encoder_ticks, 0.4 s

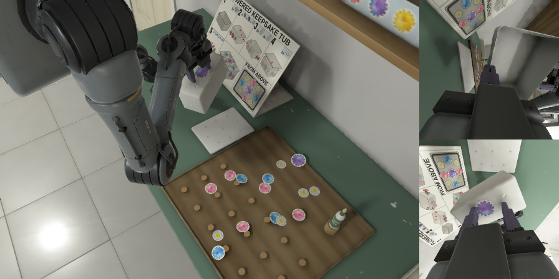R joints -1 7 -37 120 17 -99 109, 384 -45 234, 25 14 -96, -97 -3 -25, 55. L joints 14 22 -54 57 -23 50 81, 418 11 97, 34 -94 5, -28 -5 96, 2. Torso joints 606. Base. Camera -89 -654 923, 38 45 -81, 76 -66 -1
2033,2132,1624,3418,2240,921,3292,55,2210,2296,1438,2691,1782,2618,2972,2,606,0,0,2048

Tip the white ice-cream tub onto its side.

2007,2158,1602,3432,2245,945,3313,55,2210,2295,1438,2691,1783,2618,2972,0,606,0,0,2048
